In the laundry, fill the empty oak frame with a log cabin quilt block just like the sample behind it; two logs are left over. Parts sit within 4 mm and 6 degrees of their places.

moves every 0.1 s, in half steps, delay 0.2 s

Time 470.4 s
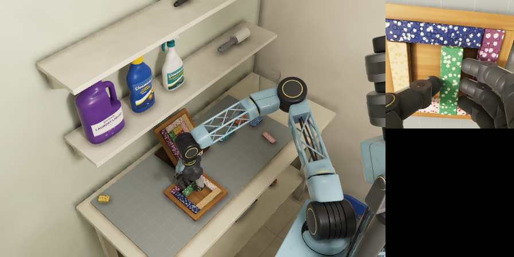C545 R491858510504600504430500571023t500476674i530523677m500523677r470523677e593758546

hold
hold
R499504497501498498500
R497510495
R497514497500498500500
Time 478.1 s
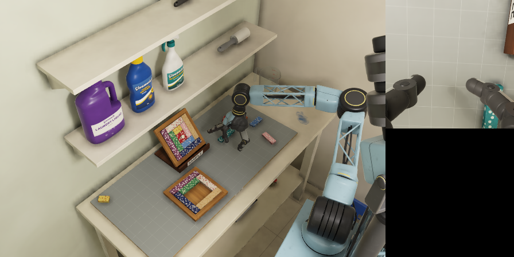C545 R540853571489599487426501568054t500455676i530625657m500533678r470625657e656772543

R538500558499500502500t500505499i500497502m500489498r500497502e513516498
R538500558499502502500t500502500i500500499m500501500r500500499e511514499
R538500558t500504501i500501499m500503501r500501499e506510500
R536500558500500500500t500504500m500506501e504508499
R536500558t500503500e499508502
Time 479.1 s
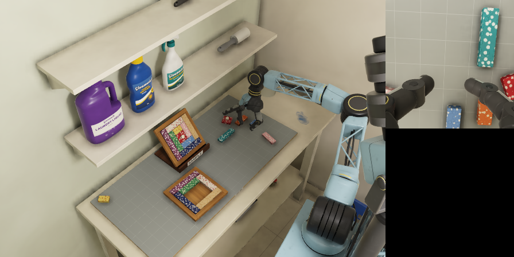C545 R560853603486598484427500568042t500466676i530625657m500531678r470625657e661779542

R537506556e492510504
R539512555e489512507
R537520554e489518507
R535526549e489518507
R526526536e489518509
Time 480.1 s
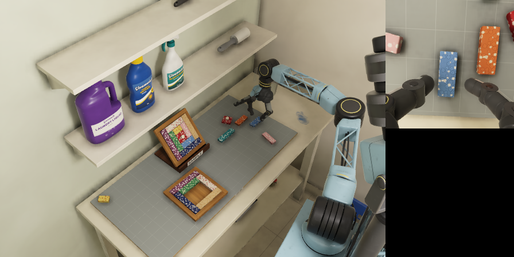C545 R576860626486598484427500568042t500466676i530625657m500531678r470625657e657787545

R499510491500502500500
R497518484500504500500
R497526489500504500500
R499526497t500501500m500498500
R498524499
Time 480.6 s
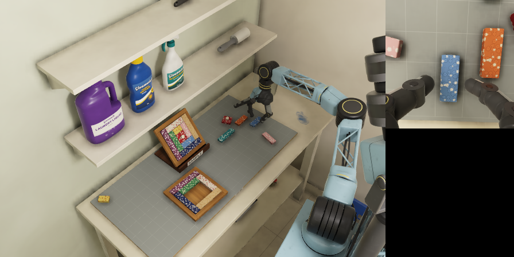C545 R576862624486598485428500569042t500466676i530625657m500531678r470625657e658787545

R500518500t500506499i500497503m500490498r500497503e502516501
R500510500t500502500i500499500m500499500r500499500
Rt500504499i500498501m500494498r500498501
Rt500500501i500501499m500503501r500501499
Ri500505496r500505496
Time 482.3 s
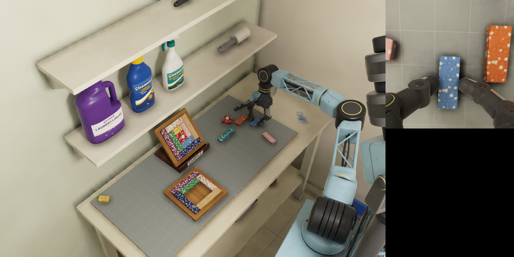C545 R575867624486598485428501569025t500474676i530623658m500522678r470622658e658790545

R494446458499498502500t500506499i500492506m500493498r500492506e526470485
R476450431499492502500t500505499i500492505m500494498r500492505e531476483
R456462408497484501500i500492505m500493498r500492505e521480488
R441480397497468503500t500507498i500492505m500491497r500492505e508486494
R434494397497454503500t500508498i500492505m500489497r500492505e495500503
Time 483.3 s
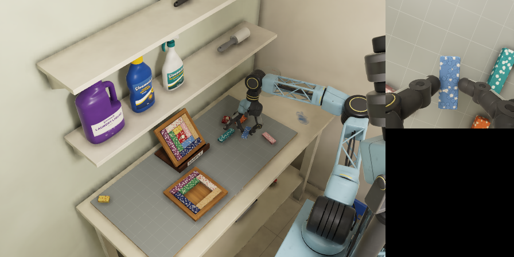C545 R556852588491597479407499537023t500475676i530599675m500521678r470599675e662781543

R421500399499460504500t500511497r500499500e452510520
R421498399498462506500e448504519
R419500398498462506500t500509497m500487495r500499500e439504520
R419500398499462504500t500510497m500485495r500498500e430508522
R422500397499462504500t500509497m500486495e426510520
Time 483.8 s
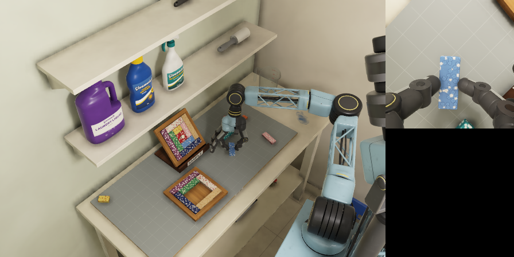C545 R535852560496597475400495499023t500475676i530595676m500521678r470596676e650782547

R424500398499462504500t500508498m500488496e421508519
R421500399498462506500t500507498m500490497e415508517
R421500399500462506500t500504499i500501500m500493498r500501500e405508514
R424502398501460504500t500505498i500502499r500503499e402506511
R426510398501460504500e397510507
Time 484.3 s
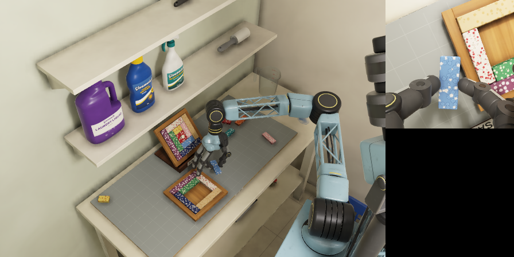C545 R512853530502597475409492461023t500475676i530595676m500521678r470594676e624784553

R428520403501460504500i500503499r500503499e398516503
R447528424501468504500e420516500
R464526449501478503500i500502499m500492497e444518499
R485514476t500507498i500499500m500490497r500499500e473514500
Rt500505498i500498501m500492497r500498501e494506500
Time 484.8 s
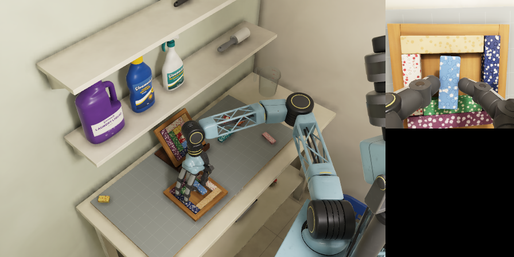C545 R495857506507597478427490432024t500474676i530598675m500522678r470598675e600787554

R502500501499500502500t500505499i500499500m500493498r500499500
Ri500501500r500501499
Ri500502499r500502499
R501502504r500503499
R500506506
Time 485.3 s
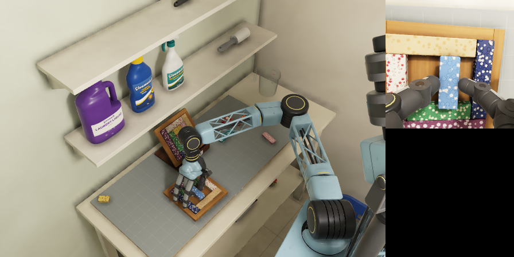C545 R494858504507597478429490430024t500474676i530598675m500522678r470597675e600788554

R501510504
R500514500
R501516498
R500516500
R500512500
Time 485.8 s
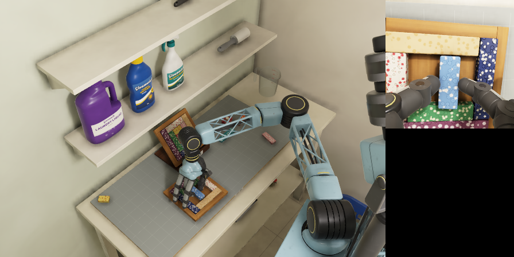C545 R494861505507597478429490430024t500474676i530599674m500522678r470600674e600789554

R500508500
hold
Ri500501500m500491497
Rt500506498i500499501m500490497r500498501
Rt500508498i500497501m500488496r500497502
Rt500506498i500497501m500490497r500497501
R500500500t500502499i500501500m500497499r500500499
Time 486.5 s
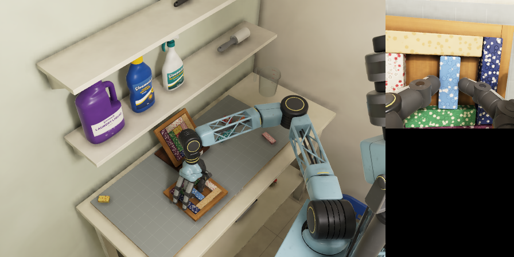C545 R494863505507597478429490430024t500474676i530599674m500522678r470599674e600789554

Rt500499500i500503499m500501500r500502499
hold
Rt500498500m500501500
R500498500
R500498500497500501500t500496500m500503499
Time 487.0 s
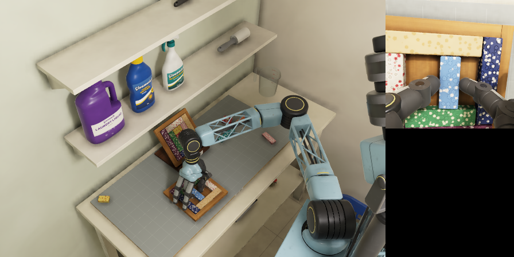C545 R494863505507597478429490430026t500474676i530599674m500524678r470600674e600789554

R503494499489500509500t500495500e532526504
R499490496482500517500t500497500i500505497m500503500r500505497
R488492486487500515500t500499500i500514491r500514491e522536505
R474496475i500516490r500516490e481518500
R469502471i500516489m500501500r500517488
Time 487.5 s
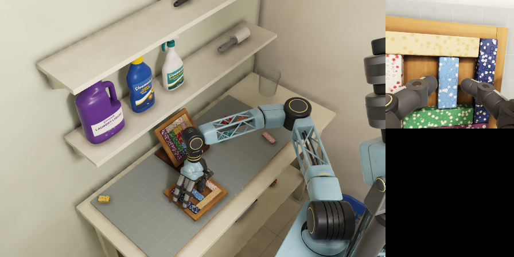C545 R494862505501596471430480431033t500469676i530600674m500526677r470600674e605794554

R476502476i500511492r500511492
R486500485
hold
hold
R500500500
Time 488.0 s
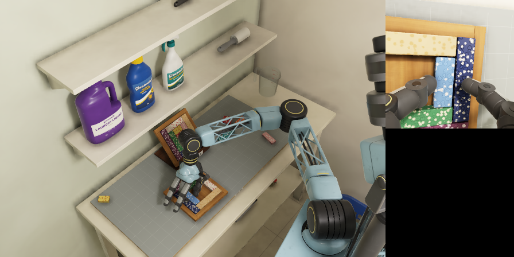C545 R488862498499595470431477432034t500470676i530621660m500528678r470621660e599795554

hold
R503498503
R504494506t500498500i500501499m500502500r500501499
R504480506t500496500i500503498m500504500r500502498
R506466506r500503498e506488500
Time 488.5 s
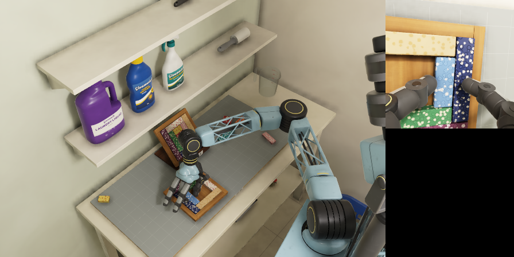C545 R488861499499595470431477432034t500470676i530621660m500528678r470621660e600795554

R522464517t500498500i500502498
R539472536503502499500t500499500i500501499
R565482561508504494500e565476500
R584486579513506492500e581470497
R594492587518506491500e587462492
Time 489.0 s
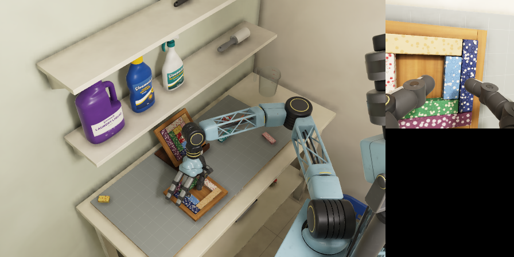C545 R495854505499596471430479432041t500466676i530624658m500532678r470624657e610790554

R596496587522506490500e581456488
R594500587522506490500e578462485
R594500587521504492500e588466482
R596500588518504497500e598476477
R596498588514506502500e603490472
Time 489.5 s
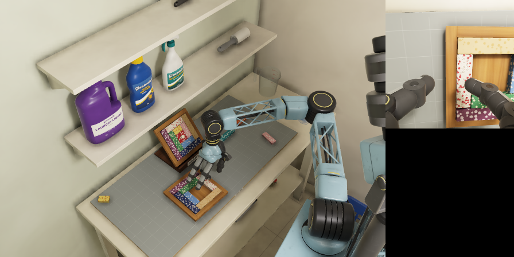C545 R517853526504599486425494434042t500466676i530625657m500532678r470624657e629782552

R597500590511508504500e609500468
R595500589509508505500e604504464
R595500589507506504500e596504462
R595500589506506502500e586506462
R595500589504506501500e577512464
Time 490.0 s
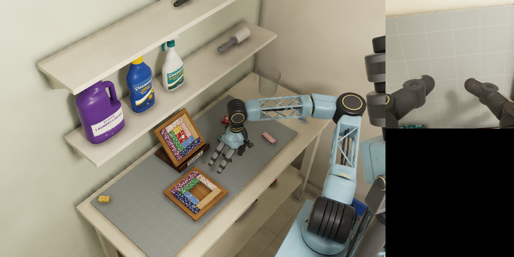C545 R543853550502600498422500438042t500466676i530625657m500532678r470624657e657780544

R593500589502506501500e564506466
R593500589503506499500e557504468
R593502589503508499500e547506471
R592514586501508498500e541514476
R588528581501506498500e534518479
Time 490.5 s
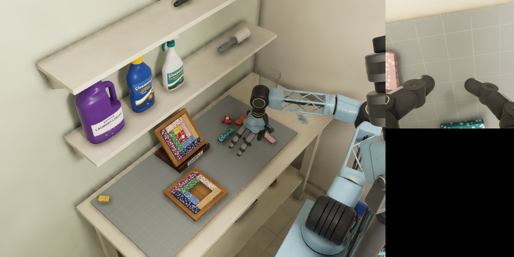C545 R568853575500600500418500442042t500466676i530625657m500532678r470624657e677783535

R568534564503504499500e526522485
R543530541503504499500e513518494
R519518519
R504508506
hold
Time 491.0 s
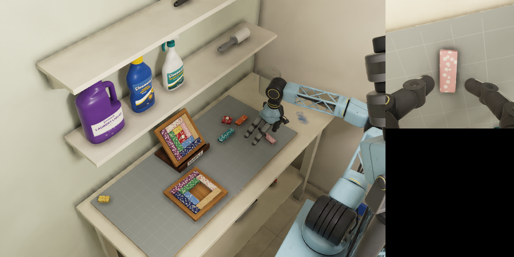C545 R589859594500600500415500447042t500466676i530625657m500532678r470624657e685788530

hold
hold
hold
R498500499
hold
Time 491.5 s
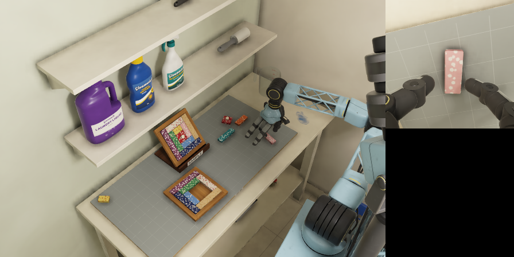C545 R589860594500600501415501447042t500466676i530625657m500532678r470624657e685788530

R499500497
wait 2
R497510495500496500500
R495520488500494500500
R497528491
R499528496t500502500m500499500e502518501
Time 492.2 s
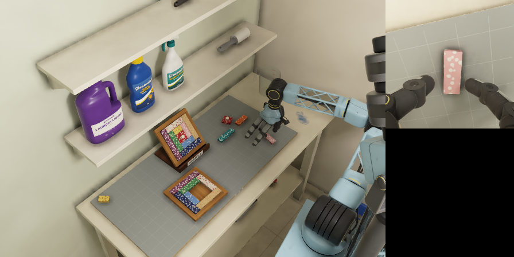C545 R588861594500600501416501446042t500466676i530625657m500532678r470624657e685788530

R500524500m500498500e502520501
R500518500t500505499i500496503m500492499r500498502e499516502
Rt500502500i500501500m500498500r500500499
Rt500504499i500499501m500495499r500499500
R500502500t500499500i500503498m500502500r500501499
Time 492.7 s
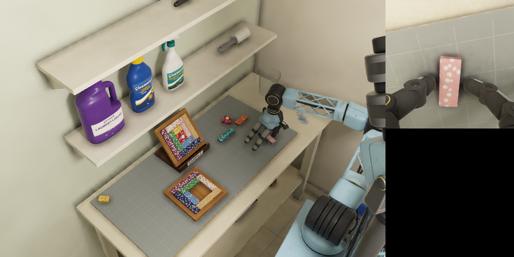C545 R588867593500600501417501445038t500468676i530624658m500529678r470624658e686792530

Rm500502501r500505496
Rt500501501m500500501r500505496
R500500500t500504501m500497501
Rm500496501
Rt500505500m500495500
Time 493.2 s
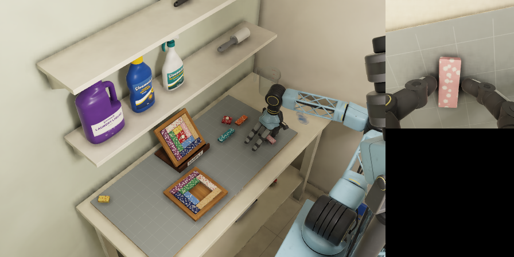C545 R588867592500600501417501445034t500470675i530625657m500527677r470624658e686792530

Rt500506500m500494500
R502502501t500506500m500494500
Rt500506500
Rt500503498i500499501m500493497r500501499
R502500501t500506497i500495504m500486495r500497502
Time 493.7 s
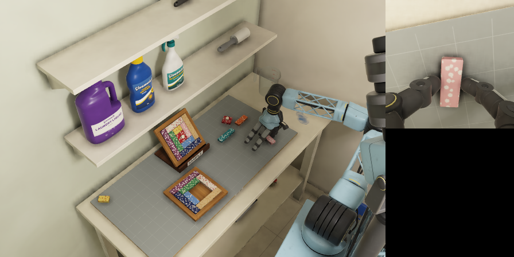C545 R588867592500600500417500445026t500476676i530625657m500526679r470623658e686792530

R500484500t500509496i500492507m500480493r500493506
R497464497500498500500t500510496i500492507m500483494r500491507
R485450487500492500500t500511496i500492506r500493505e493474502
R471446474500484500500i500492506r500494504e491474503
R446452451498470499500i500492506r500493505e479480512
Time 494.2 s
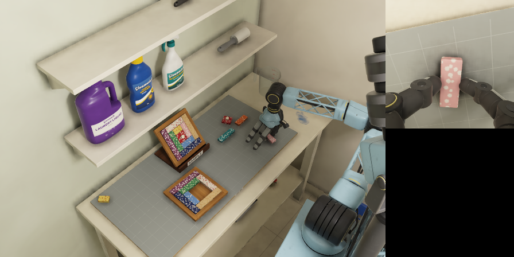C545 R588862592500600500417500444023t500476676i530618663m500523678r470614666e685788530

R427464433498460499500i500492505r500492505e471482518
R418480423498454499500e463488524
R414492420499452497500i500497502r500498501e457498528
R414500420498452499500i500495503r500498501e448502532
R414502420498452499500i500495503r500497501e443500532
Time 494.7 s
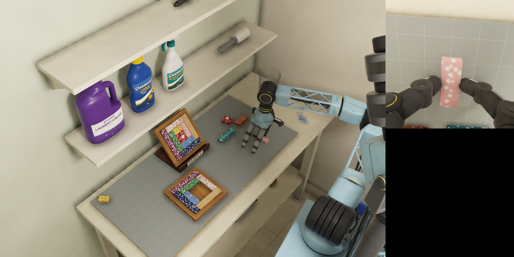C545 R571853576501600500440500420023t500477676i530606671m500523678r470604672e677784535

R414500420496452499500i500497501e441500534
R414500422496452499500i500498501r500497502e432502535
R414500422496452501500i500498501r500495502e424504534
R414500420496452501500i500496502e422510534
R414500420496452501500i500497501r500498501e416508532
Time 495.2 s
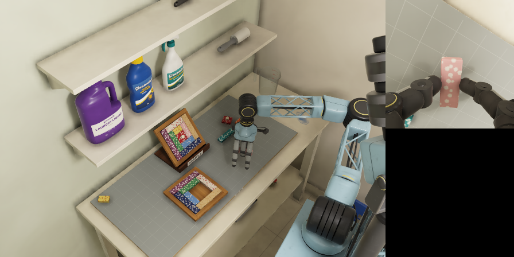C545 R550853557502600499477500403023t500477676i530602673m500523678r470601674e664784542

R414500420496452501500r500497501e409506529
R414498420496452501500i500498501e407506527
R414500420496452501500i500497501r500498501e404506524
R414500422496452501500e399508520
R414502420497452501500e392514516
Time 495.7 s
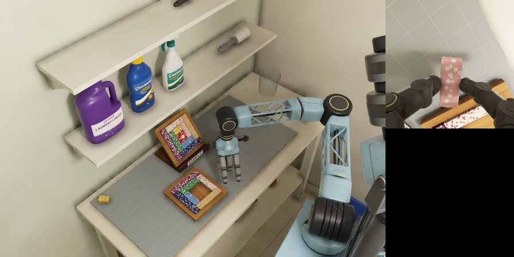C545 R527853535503600497522497403023t500477676i530598675m500523678r470595676e640785551

R416512421497454501500e393520512
R419522424497456503500e401518506
R437526442497466503500e422520502
R460524462497476501500e449518501
R481514481e477512501
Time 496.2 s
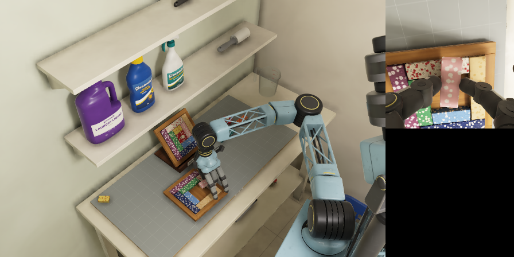C545 R505855514504600496562494422023t500477676i530595676m500523678r470595676e611789554

R494506494499498502500
hold
hold
hold
hold
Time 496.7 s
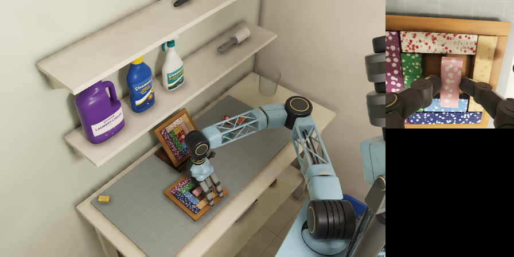C545 R499859509504600496570494429023t500477676i530595676m500523678r470595676e604791554

R502500501
R501500503
hold
hold
hold
R497502501502498501500
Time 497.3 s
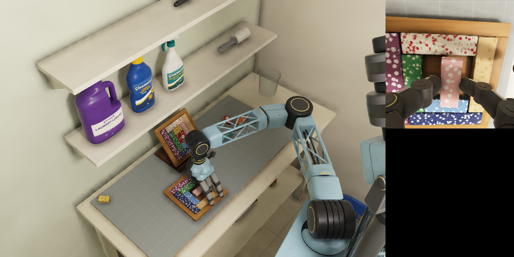C545 R499859509504600496570494429023t500477676i530595676m500523678r470595676e604791554

R496506505501496503500
R497510503
R499512502
R498516499
R500518500
R500514500
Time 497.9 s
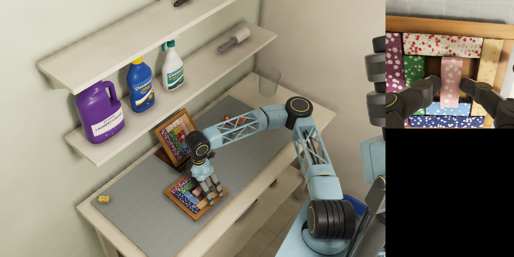C545 R499861510503600496571495430023t500477676i530595676m500523678r470595676e604792554

R502508501e502508501
R502506501e502506501
Re500506500
hold
hold
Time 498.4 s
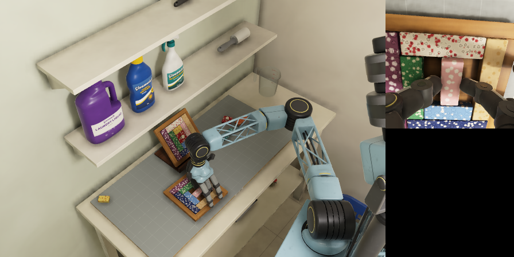C545 R498863510503600496571496430023t500477675i530595676m500523678r470595676e604793554

R500500500502500501500
hold
Rt500505499m500492498
R500498500t500499500m500499500
Rm500501500
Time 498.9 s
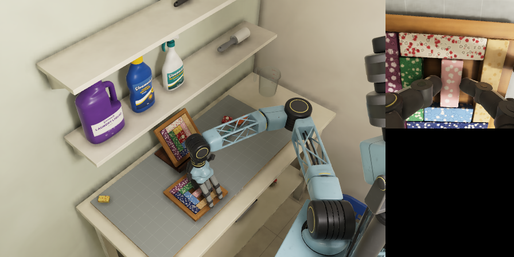C545 R498864510503600497571496430023t500477675i530595676m500523678r470595676e604794555

R500498500
Rt500500499m500501500
R500498500t500499500
R500496500492502491500t500497500m500503500
R501490498478502478500t500496500m500503499e469510498
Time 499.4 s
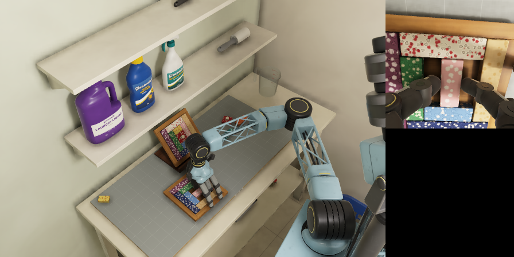C545 R498864510503600497571496430027t500475676i530595676m500526678r470595676e604793554

R505490491474502475500t500497500e469512498
R516494482t500497500i500514492m500500499r500514492e487510500
R523498474497500497500i500517491m500499500r500517491
R524500476i500516491r500517490
R516502482i500511493r500510493
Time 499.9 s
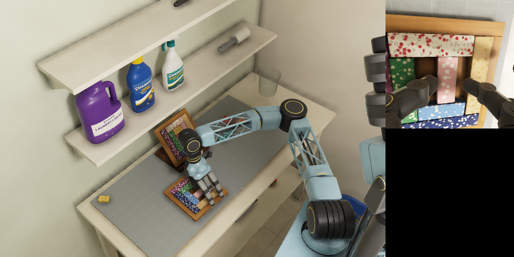C545 R500862507516597484568477431033t500471676i530597675m500528677r470597676e600795554

R507500492r500505496
Rr500500499
Rr500500499
hold
R499500502r500502499
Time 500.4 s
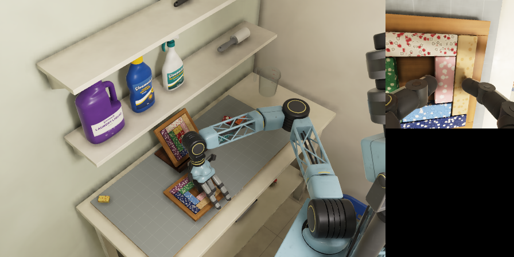C545 R504862504515598484569478431034t500470675i530615664m500527678r470611668e602795555

R496498505r500505497
R494486504t500496501i500504497m500504501r500512491
R495470503i500506495r500511492
R485464501500502500500t500496500i500507494m500504500e486482498
R464470501502508501500t500498500i500506495r500509492e468486496
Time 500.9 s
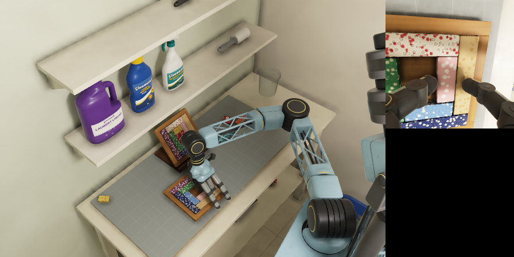C545 R503860505516597484569477431036t500469676i530617663m500529678r470612667e602792554

R434480498505516504500e447488494
R407486495509522511500e438486491
R391492492510526520500r500505496e442488490
R385496492510526526500r500508493e449494490
R385498490509526530500r500505496e456506492
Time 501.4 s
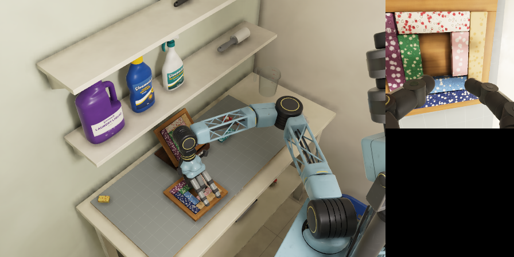C545 R487853504509599486560484422042t500466676i530624657m500532678r470619662e588789552

R387500491508526534500r500504496e459512491
R385500491506524533500r500501499e463518492
R385502490502524532500e456520488
R383502492499524529500e448522485
R384502494498524527500e446526485
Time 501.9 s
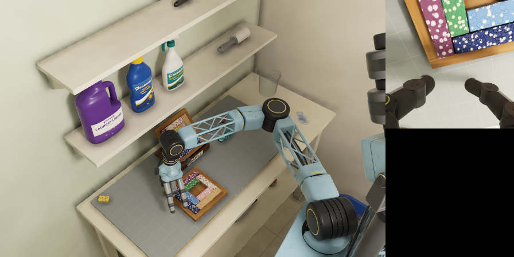C545 R455853502481598494541503409042t500466676i530624657m500532678r470625657e575791549

R383506492498524525500e442524479
R383518492499524523500e438528476
R382520494501526521500e430526469
R382510496503528518500
R383510498502528513500
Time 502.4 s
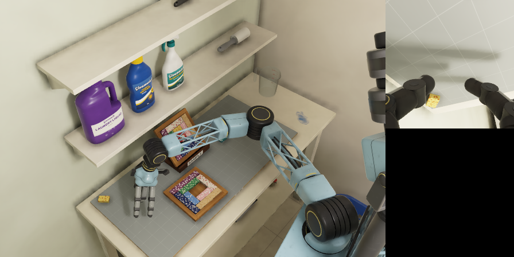C545 R427855500462593498521507402042t500466676i530624657m500532678r470625657e561796544

R381502504503528511500
R398508509504522508500e420514447
R427516512503512505500e446530464
R460520512e474522481
R485508508
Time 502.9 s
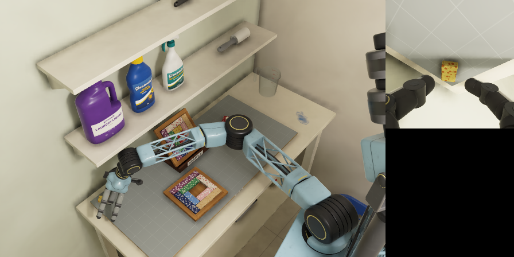C545 R396857501455589510496509400042t500467676i530624657m500532678r470625657e538797531

hold
hold
hold
R500512500495500496500e496516499
R501524498489502490500e486520491
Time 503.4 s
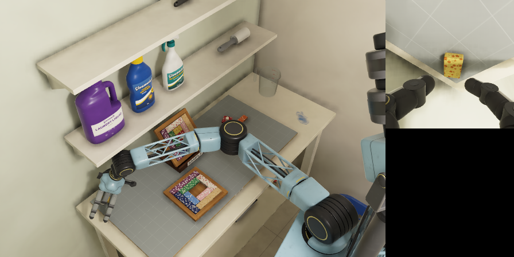C545 R391860502454588511495509401042t500467676i530624657m500532678r470625657e534800528

R500530500488502486500e482520486
R500524500490500486500t500502500m500499500
R500524500492498491500m500498500
R500520500t500505499i500497503m500493499r500497502
Rt500501500i500501500m500498500r500499500
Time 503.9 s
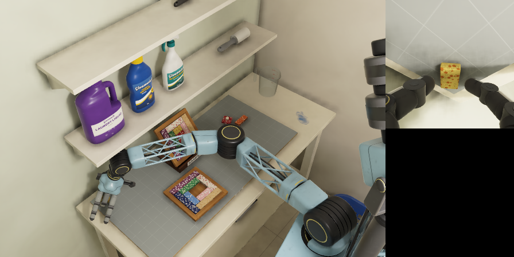C545 R391865502461592504494502400041t500467676i530624657m500532678r470625657e531804526

Rt500504499i500499501m500496499r500499501
Rt500501500i500501499m500501501r500502498
R500504500i500501499
Rt500501500m500500501
R501502498t500505500m500496500
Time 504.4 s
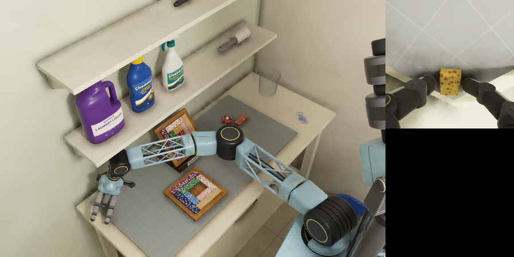C545 R391867502462593503495501400035t500469676i530623659m500527678r470624657e530804525

R501500498
Rm500496500
R500500500t500501500m500498500
Rt500505499i500499500m500493498r500498502
R503500499t500507498i500495504m500489497r500495505
R511500499t500505499i500492506m500493498r500493506
